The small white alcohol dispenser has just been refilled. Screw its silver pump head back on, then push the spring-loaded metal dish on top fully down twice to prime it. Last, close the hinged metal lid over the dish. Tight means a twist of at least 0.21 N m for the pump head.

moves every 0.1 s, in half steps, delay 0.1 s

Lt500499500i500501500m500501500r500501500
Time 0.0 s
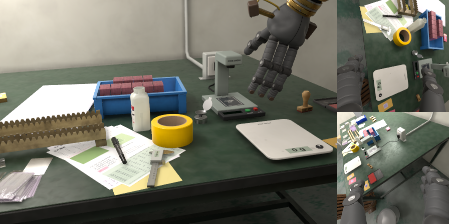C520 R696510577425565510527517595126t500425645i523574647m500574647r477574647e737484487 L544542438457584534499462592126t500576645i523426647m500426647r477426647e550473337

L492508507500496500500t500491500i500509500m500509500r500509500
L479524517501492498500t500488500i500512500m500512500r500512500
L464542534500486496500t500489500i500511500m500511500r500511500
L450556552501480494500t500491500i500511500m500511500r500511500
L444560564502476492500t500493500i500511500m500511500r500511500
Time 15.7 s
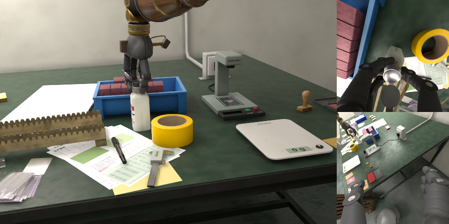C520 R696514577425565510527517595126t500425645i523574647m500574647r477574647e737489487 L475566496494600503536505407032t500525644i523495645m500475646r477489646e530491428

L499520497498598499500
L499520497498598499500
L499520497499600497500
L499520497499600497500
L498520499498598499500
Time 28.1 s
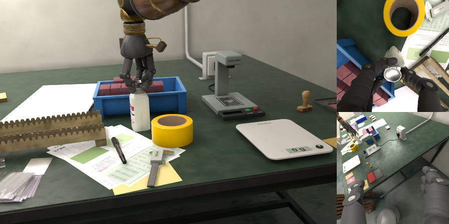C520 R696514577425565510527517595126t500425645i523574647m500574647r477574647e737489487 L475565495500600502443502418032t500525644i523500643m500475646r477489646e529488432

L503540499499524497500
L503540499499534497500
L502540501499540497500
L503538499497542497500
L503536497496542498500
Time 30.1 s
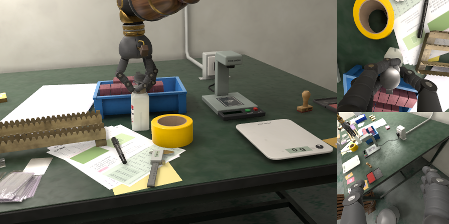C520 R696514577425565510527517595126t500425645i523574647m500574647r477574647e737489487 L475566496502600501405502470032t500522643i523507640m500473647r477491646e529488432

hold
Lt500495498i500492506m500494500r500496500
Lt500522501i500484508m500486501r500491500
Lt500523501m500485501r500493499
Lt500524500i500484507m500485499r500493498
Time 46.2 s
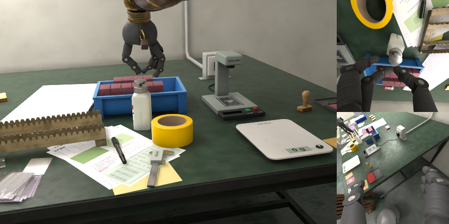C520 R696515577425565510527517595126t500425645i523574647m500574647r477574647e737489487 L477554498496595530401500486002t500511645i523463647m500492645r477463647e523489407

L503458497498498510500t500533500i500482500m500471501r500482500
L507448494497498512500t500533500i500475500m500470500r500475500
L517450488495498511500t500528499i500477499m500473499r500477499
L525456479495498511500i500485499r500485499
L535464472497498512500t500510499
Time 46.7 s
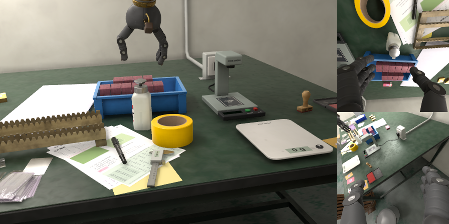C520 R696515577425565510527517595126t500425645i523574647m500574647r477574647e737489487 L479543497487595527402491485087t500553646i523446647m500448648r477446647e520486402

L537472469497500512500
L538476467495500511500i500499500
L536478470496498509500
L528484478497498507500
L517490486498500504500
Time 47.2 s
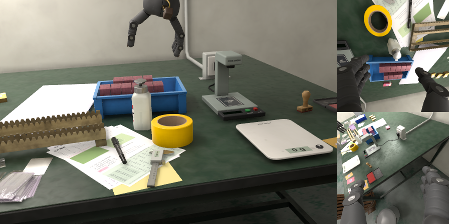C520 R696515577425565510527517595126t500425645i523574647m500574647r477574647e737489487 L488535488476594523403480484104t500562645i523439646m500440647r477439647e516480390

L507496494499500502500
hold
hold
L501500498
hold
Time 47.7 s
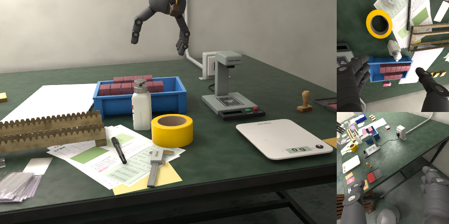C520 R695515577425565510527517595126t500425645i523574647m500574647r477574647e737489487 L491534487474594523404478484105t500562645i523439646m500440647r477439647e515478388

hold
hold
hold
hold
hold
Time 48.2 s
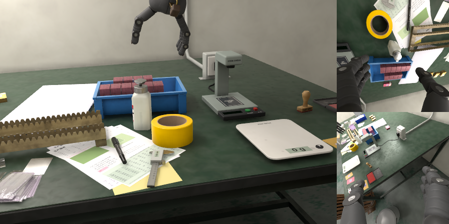C520 R696515577425565510527517595126t500425645i523574647m500574647r477574647e737489487 L491534486474594522404478484105t500562645i523439646m500440647r477439647e515478388

L500498500
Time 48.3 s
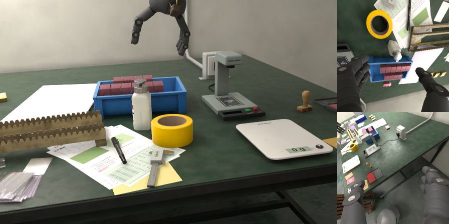C520 R696515577425565510527517595126t500425645i523574647m500574647r477574647e737489487 L491534486474594522404478484105t500562645i523439646m500440647r477439647e515478388

done
